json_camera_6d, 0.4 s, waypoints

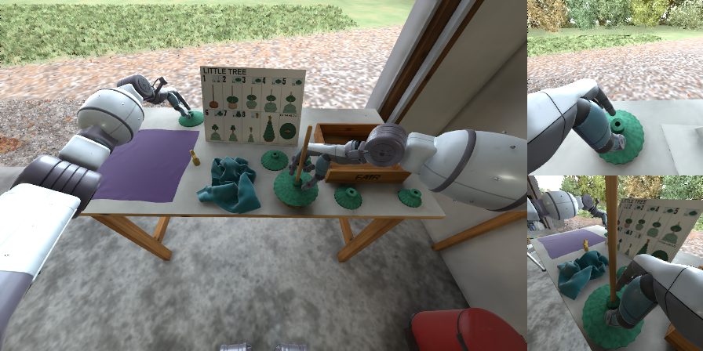R 117 8 599, -45 72 53, -49 -69 53, 31, tips 21 23 153, 22 93 155, 9 54 93. L -379 -321 907, 47 45 76, 25 76 -60, 30, tips 21 -23 153, 22 -93 155, 8 -54 93. Base. Head 0 52. Camera 564, 0 -62 -78
{"right": {"position": [0.117, 0.008, 0.599], "rotation": [-0.749, 0.019, -0.662, -0.489, -0.690, 0.533], "gripper": 0.031, "thumb": [0.021, 0.023, 0.153], "index": [0.022, 0.093, 0.155], "middle": [0.009, 0.054, 0.093]}, "left": {"position": [-0.379, -0.321, 0.907], "rotation": [0.848, -0.470, -0.247, 0.245, 0.760, -0.602], "gripper": 0.030, "thumb": [0.021, -0.023, 0.153], "index": [0.022, -0.093, 0.155], "middle": [0.008, -0.054, 0.093]}, "base": [0.000, 0.000, 0.000], "head": [-0.001, 0.901]}

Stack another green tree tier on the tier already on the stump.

{"right": {"position": [0.117, 0.008, 0.599], "rotation": [-0.749, 0.019, -0.662, -0.489, -0.690, 0.533], "gripper": 0.031, "thumb": [0.021, 0.022, 0.153], "index": [0.022, 0.093, 0.155], "middle": [0.009, 0.054, 0.093]}, "left": {"position": [-0.374, -0.314, 0.917], "rotation": [0.847, -0.470, -0.248, 0.246, 0.760, -0.602], "gripper": 0.031, "thumb": [0.022, -0.023, 0.154], "index": [0.021, -0.093, 0.155], "middle": [0.008, -0.054, 0.093]}, "base": [0.000, 0.000, 0.000], "head": [-0.001, 0.900]}
